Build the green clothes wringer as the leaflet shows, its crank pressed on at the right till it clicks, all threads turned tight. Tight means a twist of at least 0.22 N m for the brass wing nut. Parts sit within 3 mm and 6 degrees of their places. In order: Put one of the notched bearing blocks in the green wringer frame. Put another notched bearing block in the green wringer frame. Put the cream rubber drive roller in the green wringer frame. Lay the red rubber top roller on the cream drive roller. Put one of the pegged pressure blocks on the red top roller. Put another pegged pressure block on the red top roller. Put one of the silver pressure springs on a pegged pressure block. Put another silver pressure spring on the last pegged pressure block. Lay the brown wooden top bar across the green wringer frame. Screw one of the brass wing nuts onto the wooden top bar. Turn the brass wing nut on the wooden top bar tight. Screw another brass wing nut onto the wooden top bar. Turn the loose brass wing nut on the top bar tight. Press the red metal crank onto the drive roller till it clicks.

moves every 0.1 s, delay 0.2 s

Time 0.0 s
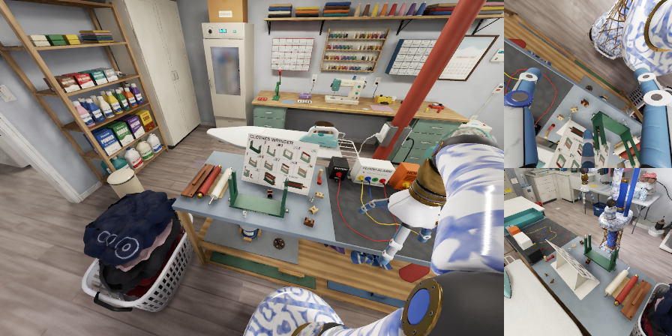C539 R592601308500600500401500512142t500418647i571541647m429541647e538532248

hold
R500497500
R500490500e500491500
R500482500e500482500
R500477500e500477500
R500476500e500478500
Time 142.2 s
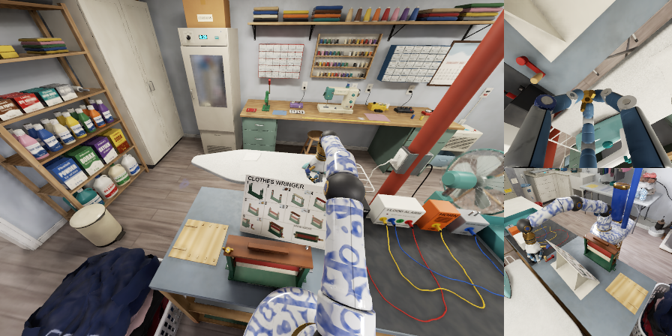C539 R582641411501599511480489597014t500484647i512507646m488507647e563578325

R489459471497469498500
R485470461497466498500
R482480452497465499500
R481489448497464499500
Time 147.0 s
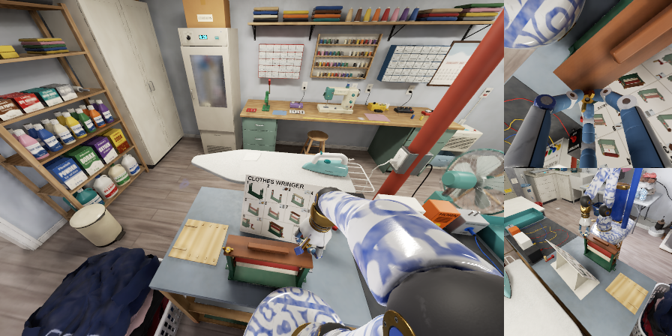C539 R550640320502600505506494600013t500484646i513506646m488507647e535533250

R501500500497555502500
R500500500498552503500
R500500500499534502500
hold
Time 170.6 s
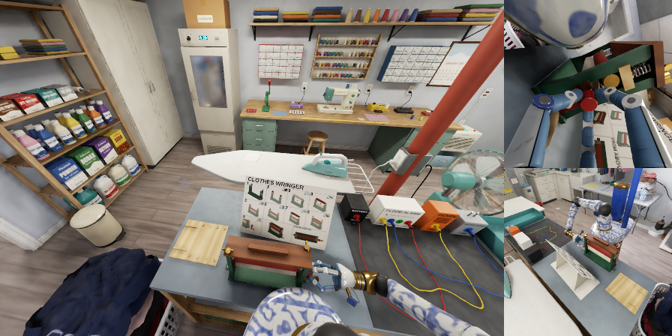C539 R559678311401503516511441580024t500482645i517510645m481511646e628621241

Rm495502500
hold
Rt500498500
hold
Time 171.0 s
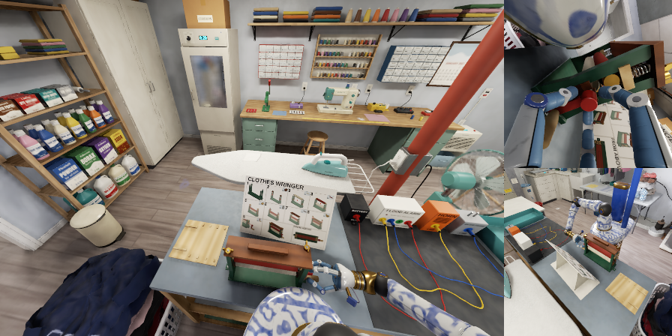C539 R559678311401503516511441580039t500472646i524514646m476514646e628621241

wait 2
R510500498
R520499497
R528494495500500497500
R532487495500500493500
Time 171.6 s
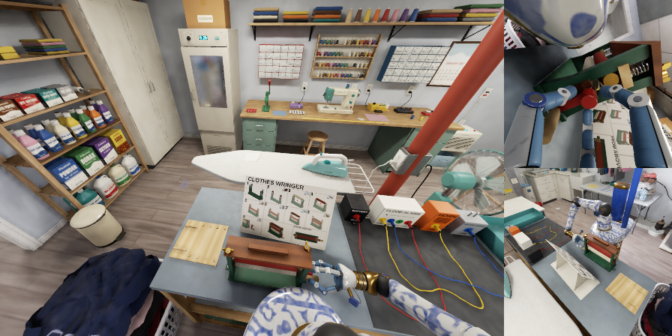C539 R563678310401503516511441580040t500472646i524514646m476514646e628621241

R530478495499500488500
R526471497497500485500
R522469497497500483500
R522468497497500483500
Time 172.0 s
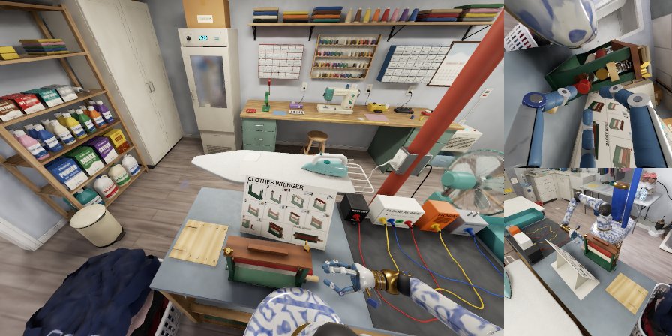C539 R576669308404522516500442582040t500472646i524514646m476514646e627605238

R520470497497500484500
R517475497497500487500
R513482498498500490500
R509487499499499494500
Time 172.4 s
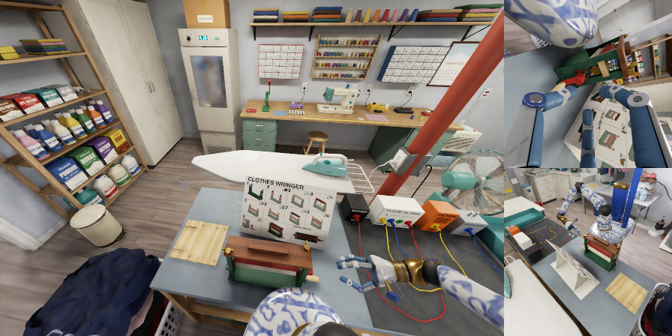C539 R584659307410542515489446584040t500472646i524514646m476514646e620583236

R505493500500499497500
R501498500500500499500
hold
hold
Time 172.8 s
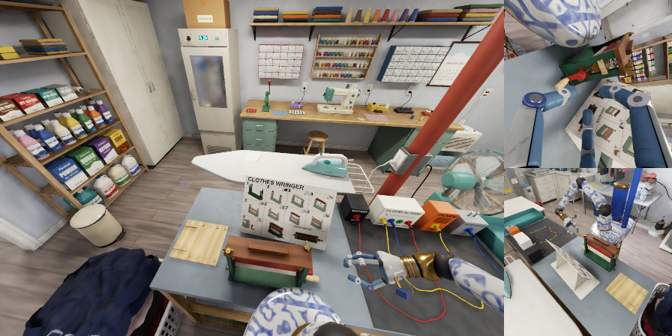C539 R586656307413547514485448584040t500472646i524514646m476514646e618578236

R498503500493504503500e502503502
R496506501485508507500
R494510502476512511500
R492514502469514514500
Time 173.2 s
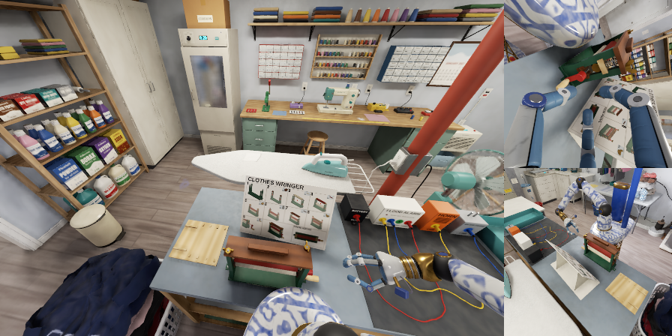C539 R585657307411544514495460591040t500472646i524514646m476514646e618579238

R490516502463515515500
R489517502460515516500e508512524
R489518502458514516500e508515524
R489518501458512517500
